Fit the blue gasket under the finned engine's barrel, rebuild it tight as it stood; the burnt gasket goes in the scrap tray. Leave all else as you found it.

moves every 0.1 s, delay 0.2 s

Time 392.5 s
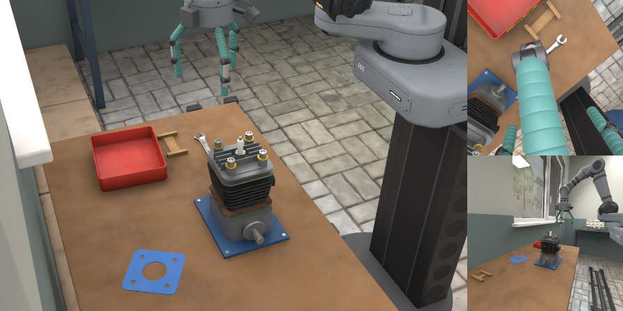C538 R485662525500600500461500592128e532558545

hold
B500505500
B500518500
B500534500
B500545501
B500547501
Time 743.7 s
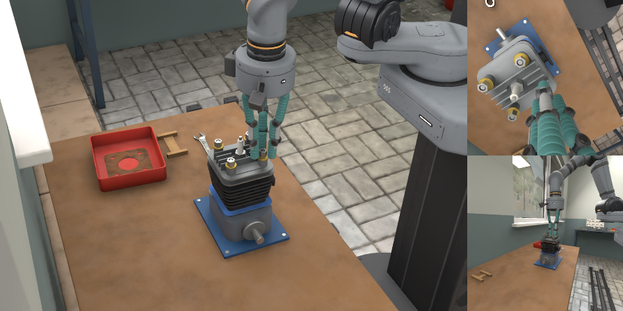C538 R511666467500600500572500570021e544560504

R500500499500447499500
R500500500500447499500
R500500500500447500500
R500500500500447500500
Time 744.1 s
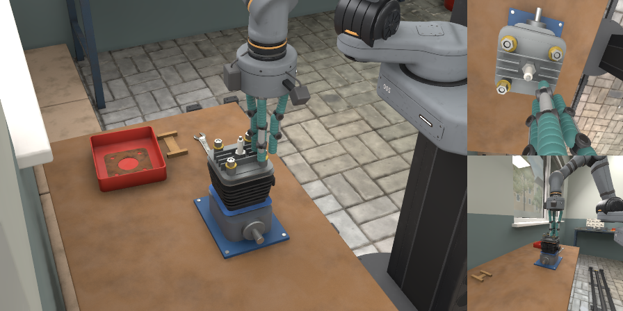C538 R510666467500600500500500600021e544560504

R500500500500447499500
R500500500500447499500
R500500500500448499500
R500500500500448500500
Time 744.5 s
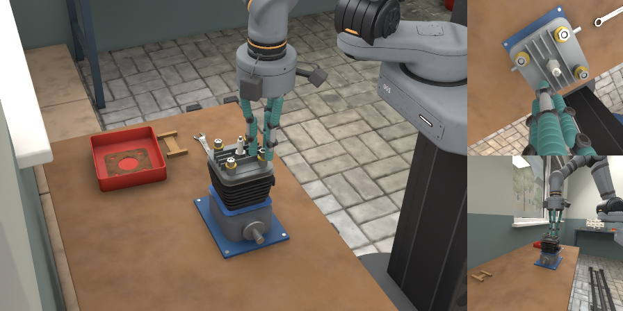C538 R511666467500600500427500569021e543560505

R500500500500447500500
R500500500500447500500
R500500500500447499500
R500500500500447499500
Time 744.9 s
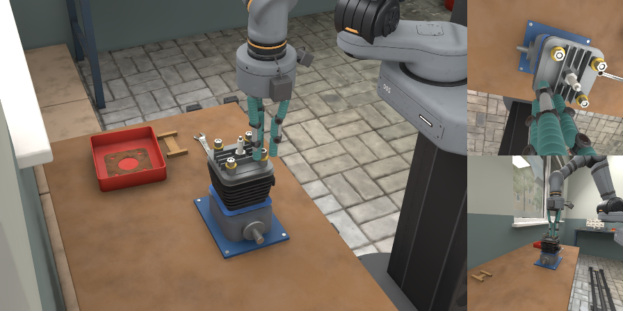C538 R511666467500600500400500496021e543561505

R500500500500447500500
R500500500500447500500
R500500500500447500500
R500500500500448500500
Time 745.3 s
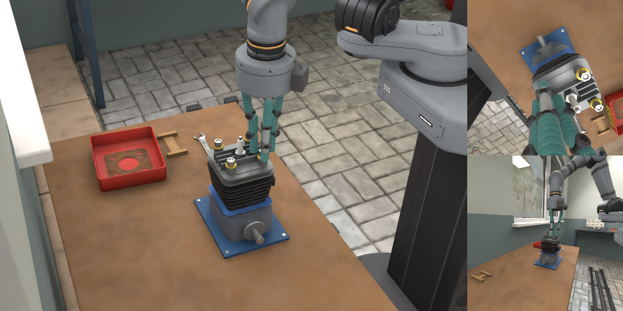C538 R511666467500600500434500425021e543561506

R500500500500451499500
R500500500500470499500
R500500500500490500500
hold
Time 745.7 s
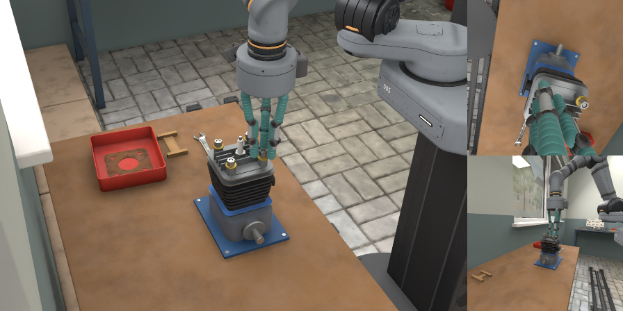C538 R511666467500600500502500400021e543561506

R500500500500500500479
hold
hold
hold
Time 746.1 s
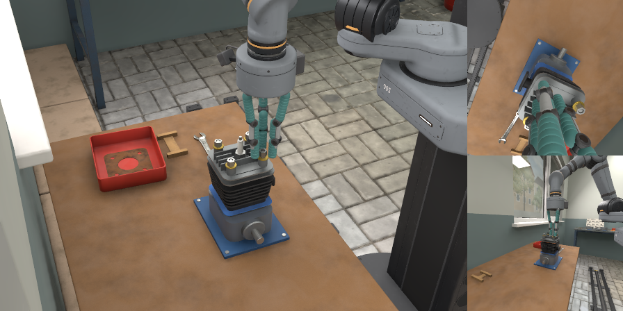C538 R511666467500600500506500400019e543561506

hold
hold
R500500501500504500500
R500500501500522500500
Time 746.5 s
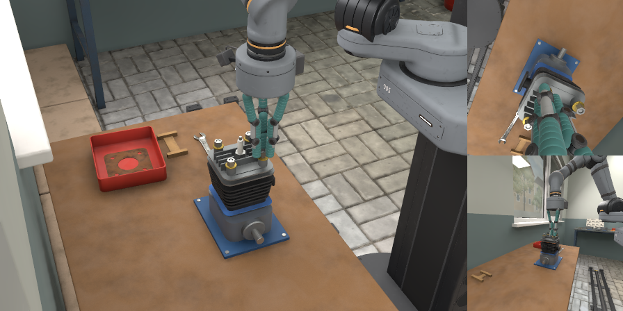C538 R510666467500600500506500400012e543561506

R500500501500542500500e500501502
R500500500500551500500
R500500500500553500500
R500500500500553500500
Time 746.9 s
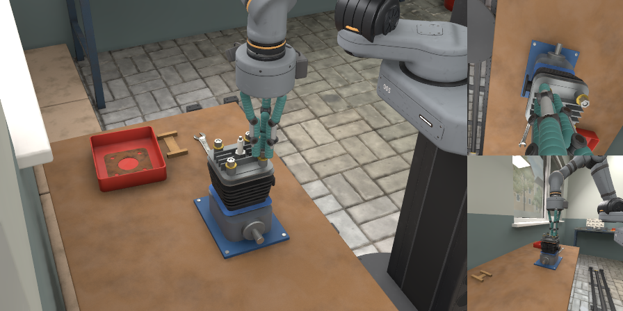C538 R510666467500600500463500407012e543562506

R500500501501553500500
R500500501501553500500
R500500501500553500500
R500500501500553501500
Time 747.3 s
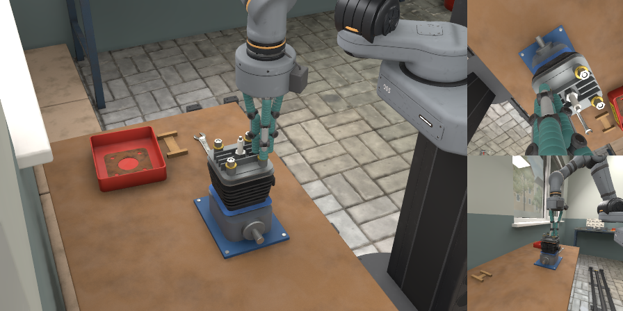C538 R510666467500600500407500462012e543561505

R500500500501553500500
R500500500500552500500e499501501
R500500501500552500500
R500500501500553500500
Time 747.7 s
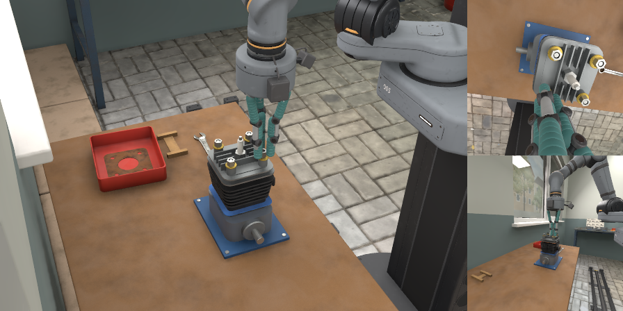C538 R510666467500600500409500541012e543561505

R500500501500553500500
R500500500500553500500
R500500500500553500500
R500500500501553500500
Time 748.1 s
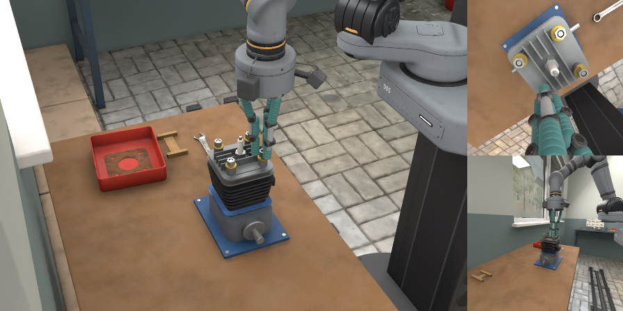C538 R510666467500600500466500594012e543560505

R500500501501553500500
R500500501500552501500
R500500501500552501500
R500500500501553500500
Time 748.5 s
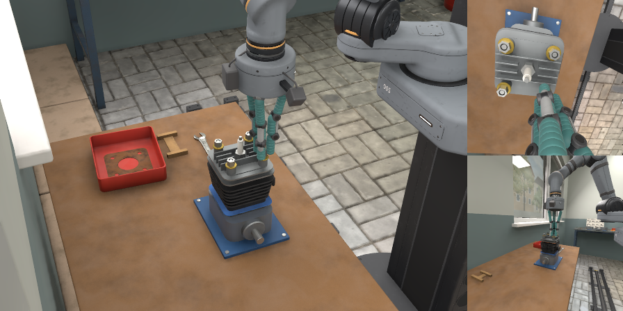C538 R510666467500600500544500590012e544560504

R500500500501553500500
R500500500500553500500
R500500501500553500500e501500500
R500500501501553500500
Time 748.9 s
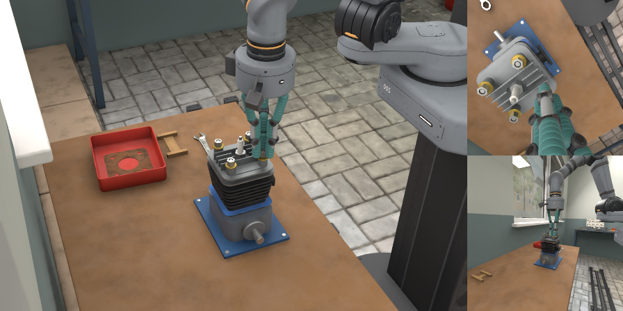C538 R510666467500600500595500530012e544559502

R500500500501549500500
R500500500501530500500
R500500500500511500500
hold
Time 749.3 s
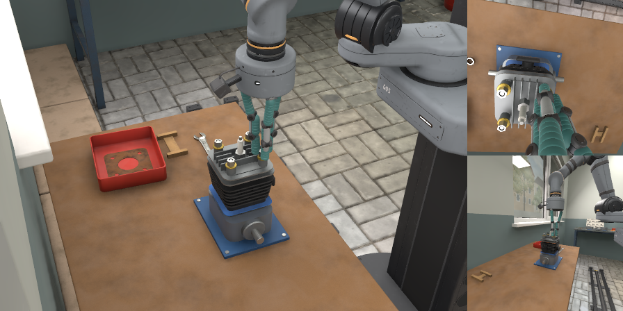C538 R510666467500600500591500458012e545559502

hold
R500500500500499500510
R500500500500499500509
hold
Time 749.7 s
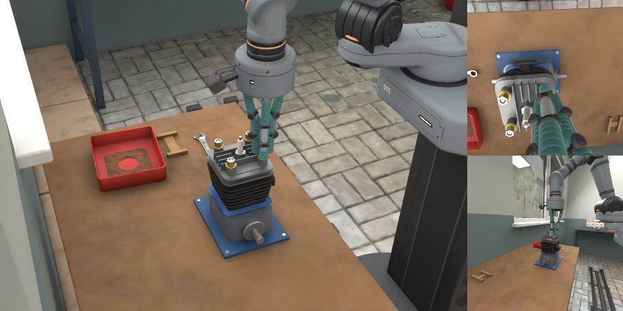C538 R510666467500600500589500454012e545559501

hold
R500500500500497500500
R500500500500478500500
R500500500500458500500
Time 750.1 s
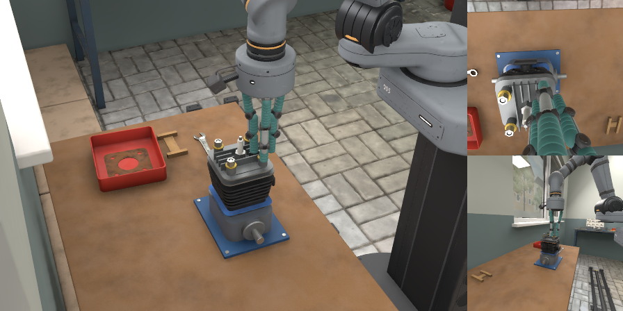C538 R510666467500600500590500456021e545559502

R500500500500449500500
R500500501500447500500
R500500500500447500500
R500500500500447500500
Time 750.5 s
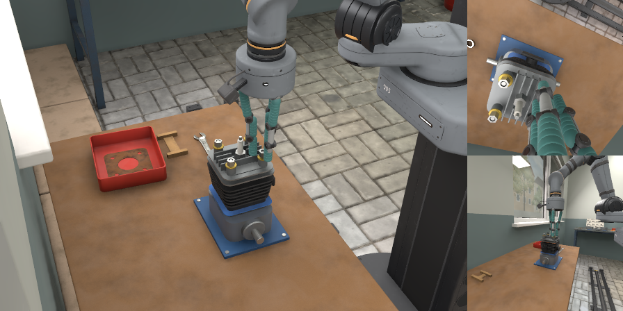C538 R510666467500600500599500516021e544559502

R500500500500447499500
R500500500499447499500
R500500500499447499500
R500500500500447500500
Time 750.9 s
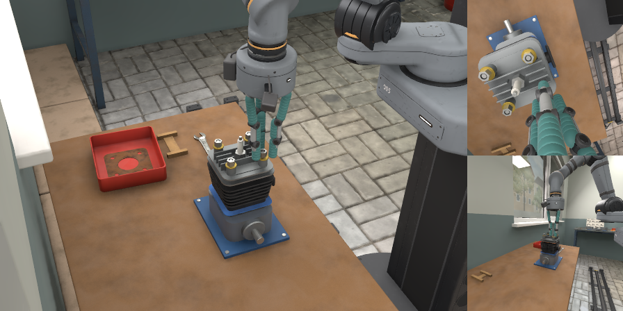C538 R510666467500600500556500583021e544560503

R500500500500448500500
R500500500500448500500
R500500500500447499500
R500500500500447499500
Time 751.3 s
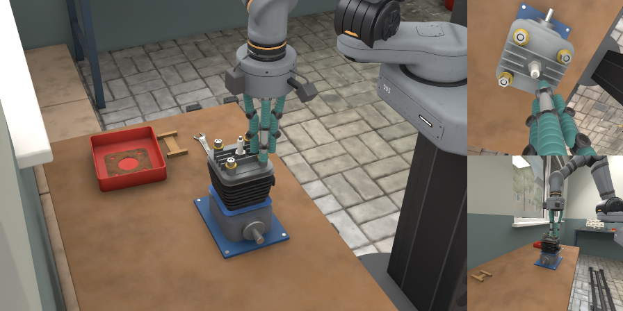C538 R511666467500600500480500598021e544560504

R500500500500447500500
R500500500500447500500
R500500500500447499500
R500500500500447499500
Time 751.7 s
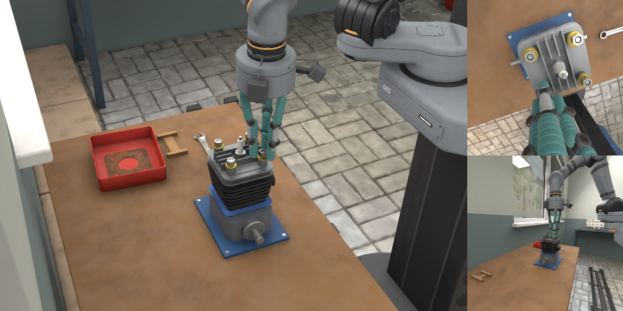C538 R510666467500600500415499553021e543561505

R500500500500448500500
R500500500500448500500
R500500500500447499500
R500500500500447499500
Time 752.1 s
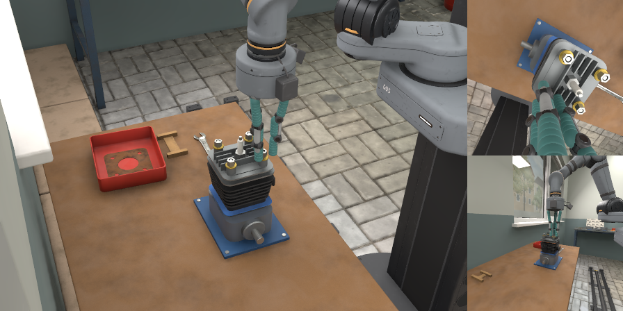C538 R511666467500600500403500476021e543561505

R499500500500447500500
R500500500500447500500
R500500500500447500500
R500500500500451500500
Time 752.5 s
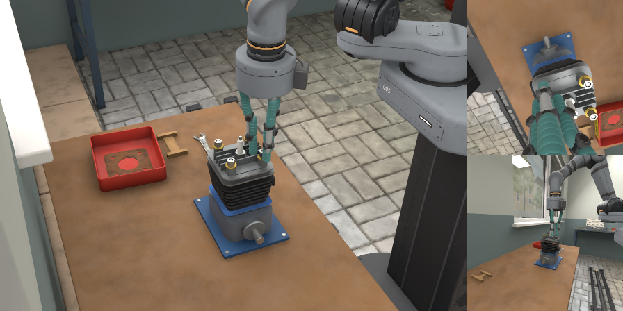C538 R510666467500600500450500413021e543561505

R500500500500470500500
R500500500500490500500
hold
R500500500500500500479
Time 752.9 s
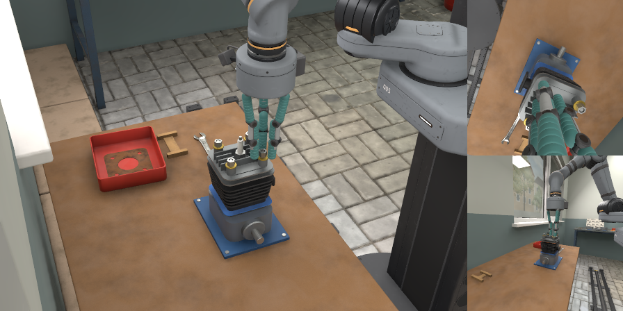C538 R510666467500600500505500400021e543561506

hold
hold
hold
hold
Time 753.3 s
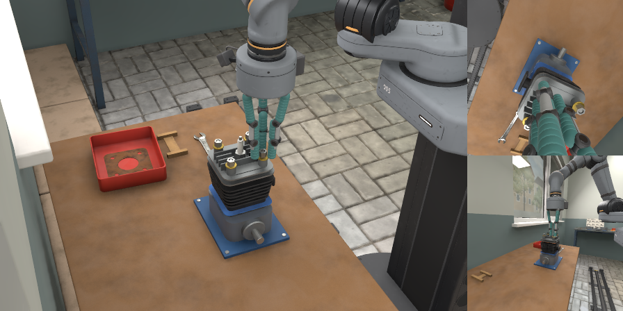C538 R510666467500600500506500400014e543561506

hold
R500500501500504500500
R500500501500523500500e499502503
R500500501500542500500
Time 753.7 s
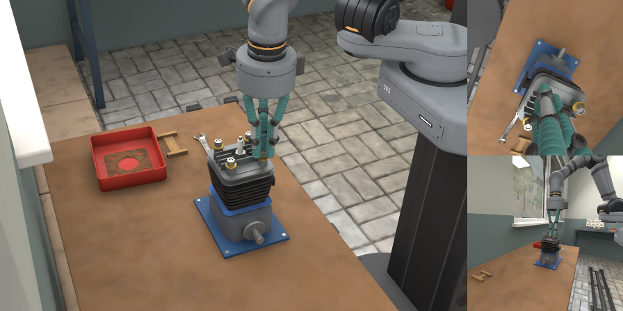C538 R510666467500600500505500400012e543561506

R500500501500551500500
R500500500500553500500
R500500500500553500500
R500500501500553500500
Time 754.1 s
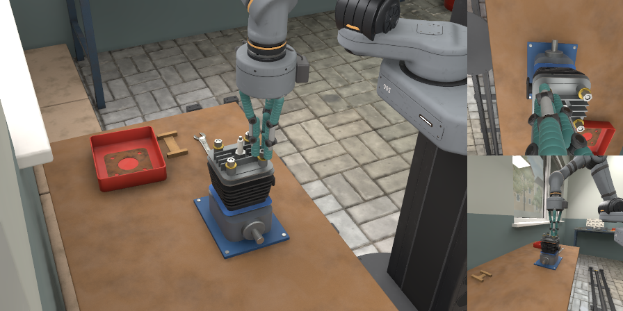C538 R511666467500600500445500416012e543562506

R500500501500553500500
R500500501500553500500
R500500501500553500500
R500500501500552500500
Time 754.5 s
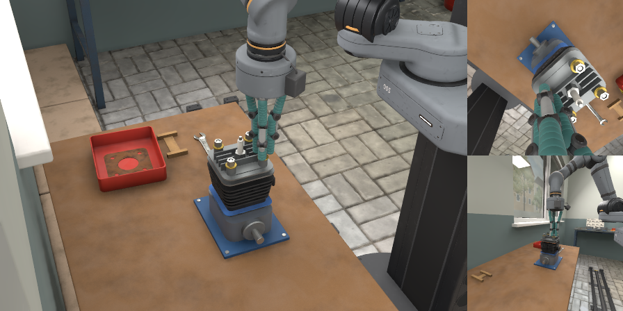C538 R510666467500600500402500482012e543561506

R500500501500552500500
R500500501501553500500
R500500500501553500500
R500500501500553500500
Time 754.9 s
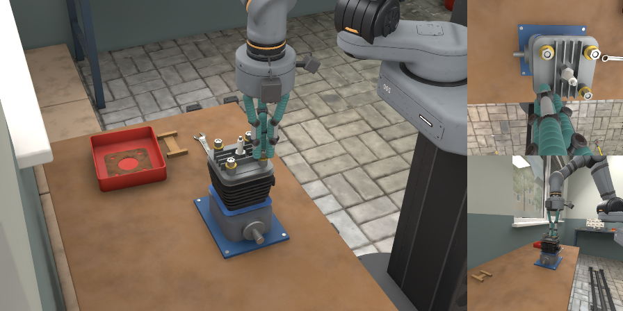C538 R510666467500600500418500558012e543561505

R500500501500553501500e501501502
R500500501500553500500
R500500501500553500500
R500500500501553500500
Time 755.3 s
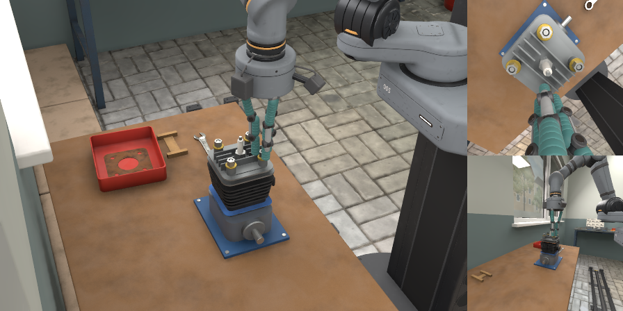C538 R510666467500600500486500599012e543561505

R500500500501552500500
R500500501500552501500
R500500501500553501500
R500500500501553500500
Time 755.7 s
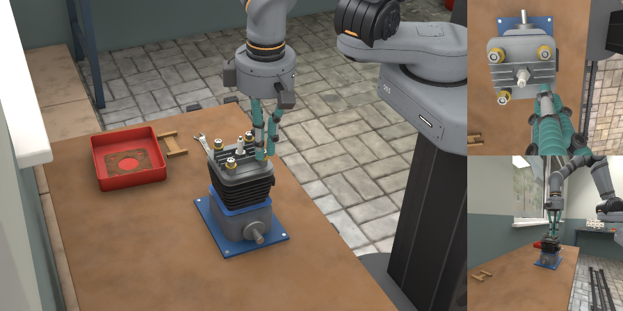C538 R510666467500600500561500579012e544560504

R500500500501553500500
R500500500500553500500
R500500501500553500500
R500500501500549500500
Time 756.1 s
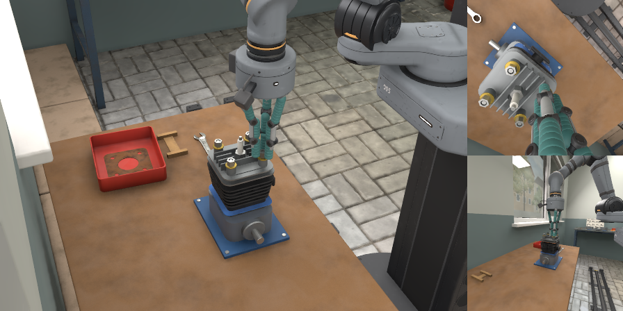C538 R510666467500600500599500511012e544559502

R500500500501530500500
R500500500501510500500
hold
R500500501500500500500
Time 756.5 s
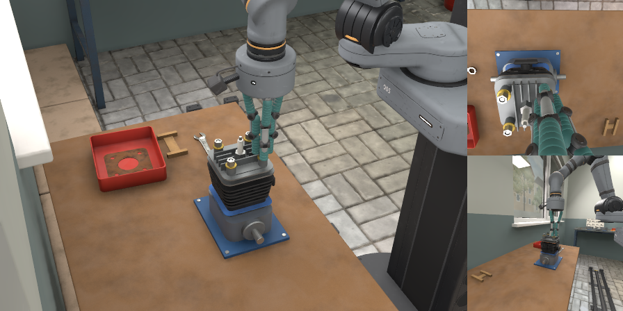C538 R510666467500600500589500455012e545559501

R500500501500500500510
R500500501500500500509
hold
hold
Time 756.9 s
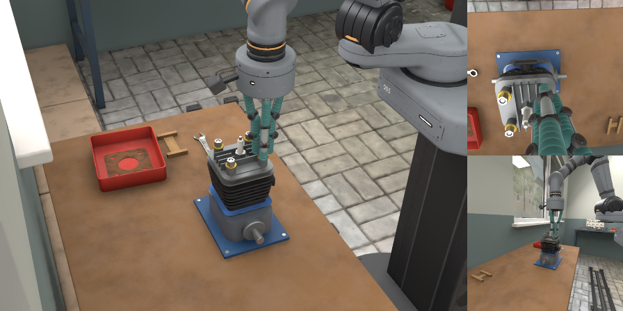C538 R510666467500600500589500455016e545559501

R500500499500496500500
R500500499500478500500
R500500500500458500500e498502506
R500500500500449500500
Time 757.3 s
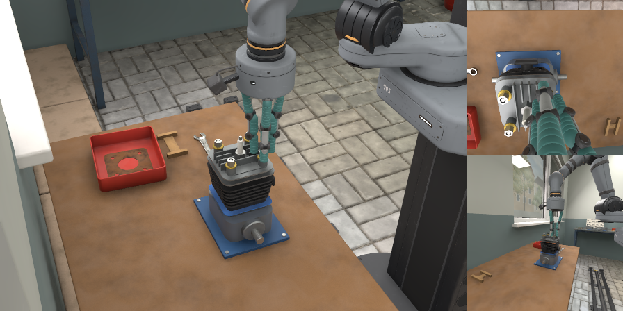C538 R510666467500600500595500468021e545559501

R500500500500447500500
R500500499499447499500
R500500500499447499500
R500500501500447500500
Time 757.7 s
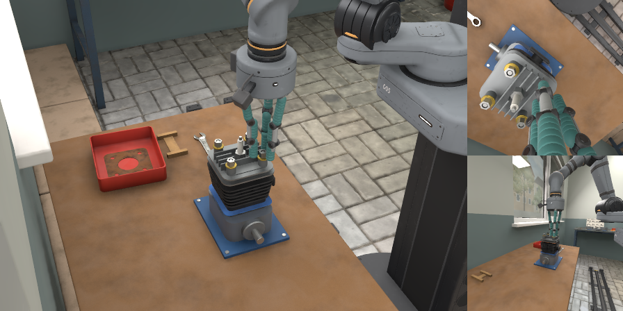C538 R510666467500600500589500545021e544560503

R500500501500447500500
R500500499500447500500
R500500499500448499500
R500500500500448499500
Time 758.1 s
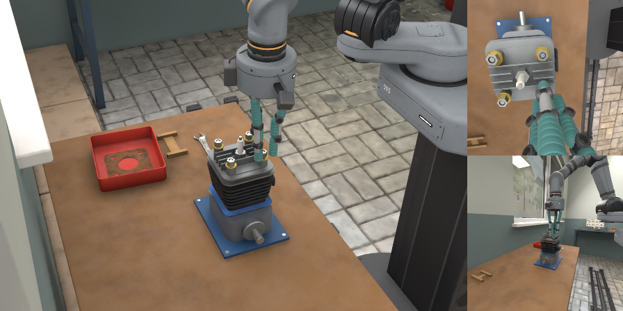C538 R511666467500600500529500596021e544560504

R500500500499447500500
R500500500499447500500
R500500501500447500500
R500500500500447499500
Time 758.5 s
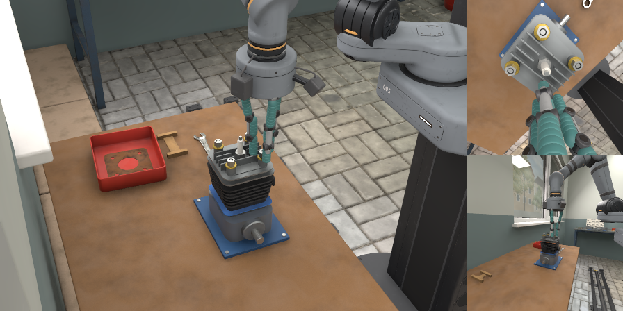C538 R511666467500600500452500587021e543561505

R500500500500447499500
R500500500500447500500
R500500500500447500500
R500500500500448500500
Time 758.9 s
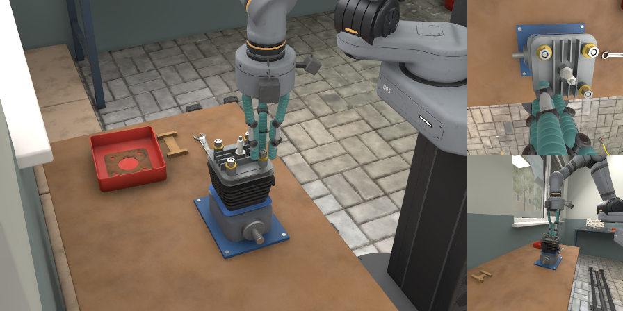C538 R511666467500600500403500525021e543561505

R500500500500448500500
R500500500500447500500
R500500500500447500500
R499500500500447500500
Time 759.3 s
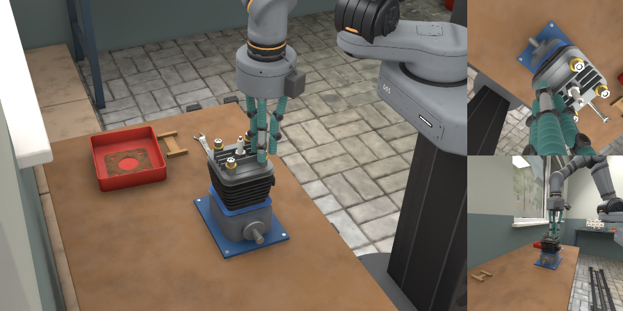C538 R511666467500600500415500448021e543561506

R499500500500447500500
R500500500500447500500
R501500500500451500500
R500500500500470500500
